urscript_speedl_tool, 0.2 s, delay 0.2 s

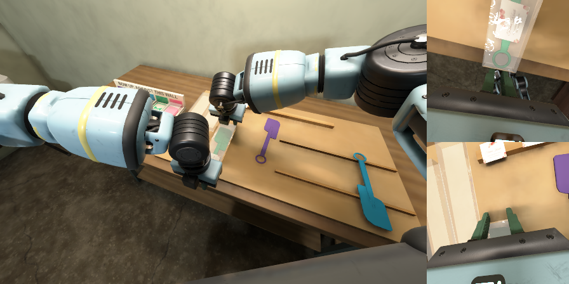R 62 403 457, 17 88 44, 93 0 -36, 37. L -36 414 203, 3 100 7, 93 0 -36, 15. Base. Head -8 49. Camera 436, 0 75 66, 100 0 0

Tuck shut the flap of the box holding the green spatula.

speedl(in_tool([-0.034, 0.002, -0.018, 0.00, 0.00, 0.00]), a=5) # right
rq_move(170) # right
speedl(in_tool([0.000, 0.000, 0.000, 0.00, 0.00, 0.00]), a=5) # left
rq_move(221) # left
set_base([0.000, 0.000, 0.00])
set_head([0.00, 0.00])
